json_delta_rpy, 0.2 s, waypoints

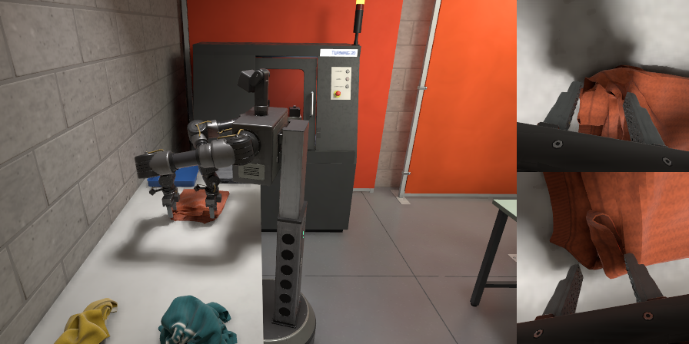R 289 32 44, 4 -16 -99, 15 -97 17, 52. L 496 83 44, 4 -17 -99, 15 -97 17, 52. Base. Camera -326 1499 934, 23 -89 -39, -97 -25 1

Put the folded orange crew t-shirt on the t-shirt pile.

{"right": {"position": {"x": 0.3, "y": -1.0, "z": -14.2}, "rotation": {"roll": -0.4, "pitch": -0.1, "yaw": -0.5}}, "left": {"position": {"x": 1.7, "y": 0.0, "z": -15.3}}}
